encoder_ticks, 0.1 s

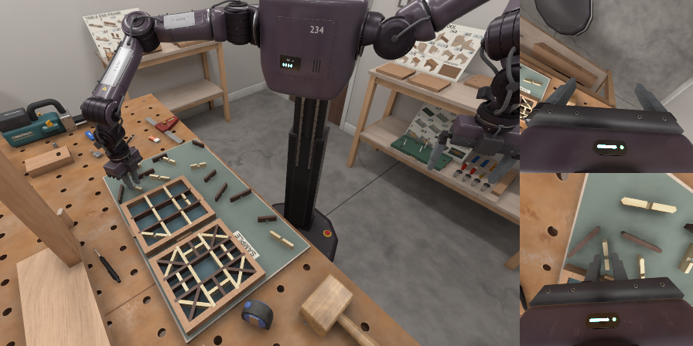R joints 90 65 -120 76 -61 7 12, 469 -480 46, 0 0 -100, -100 -1 0, 20. L joints 14 129 -19 124 -65 30 120, 329 432 291, 0 0 -100, 0 100 0, 110. Torso joints 876. Base. Camera 906 192 702, -67 -29 -68, -38 92 -2
3071,2788,683,2912,1359,2126,2189,20,2204,3517,1830,3464,1307,2384,3409,110,876,0,0,2048

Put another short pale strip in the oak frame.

3073,2771,646,2901,1392,2139,2201,20,2203,3516,1830,3464,1308,2383,3409,110,877,0,0,2048
